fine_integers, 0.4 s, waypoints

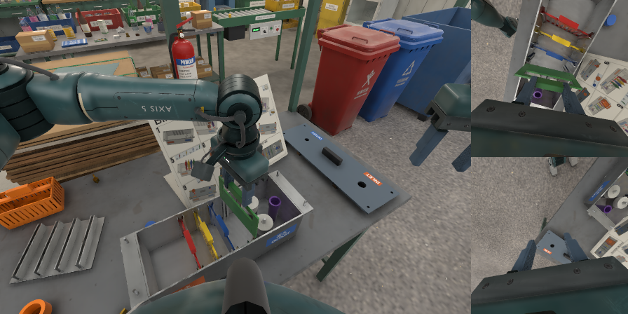R 381 -328 317, 0 0 -100, 17 99 0, 56. L 391 8 205, 0 0 -100, 77 64 0, 49. Base. Camera 112 3 572, 72 2 -69, 3 -100 0
38092,-32840,31662,2639,31277,-71,5551,39059,792,20467,13398,28394,39,4883,0,0,0

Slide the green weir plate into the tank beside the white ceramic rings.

38078,-32845,31669,2637,31274,-71,5551,39041,760,19170,15540,27314,20,3880,2,-10,0
